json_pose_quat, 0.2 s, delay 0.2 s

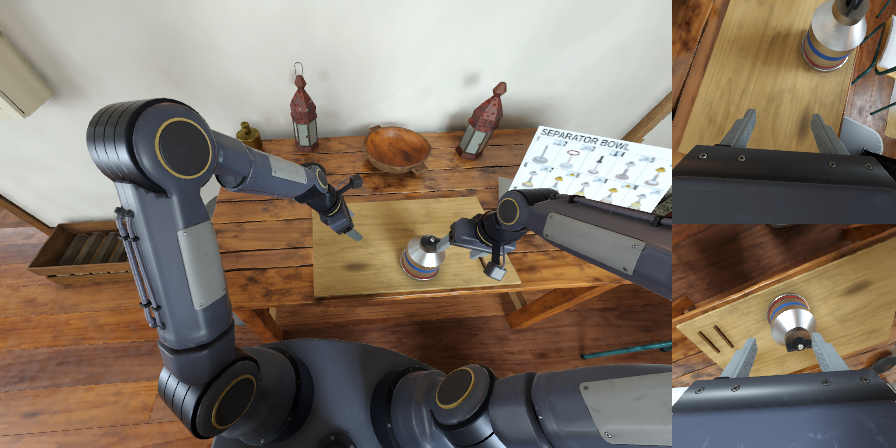R 393 -242 221, 22 11 -97, 5 99 12, 72. L 479 12 163, 19 -48 -86, -93 -37 0, 72. Base. Camera 46 8 754, 59 7 -81, 12 -99 0
{"right": {"position": [0.393, -0.242, 0.221], "rotation": [0.110, 0.033, 0.992, 0.059], "gripper": 0.072}, "left": {"position": [0.479, 0.012, 0.163], "rotation": [0.150, 0.797, -0.542, 0.222], "gripper": 0.072}, "base": [0.000, 0.000, 0.000]}

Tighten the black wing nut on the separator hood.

{"right": {"position": [0.351, -0.262, 0.227], "rotation": [0.152, 0.034, 0.985, 0.078]}, "base": [0.000, 0.000, 0.001]}
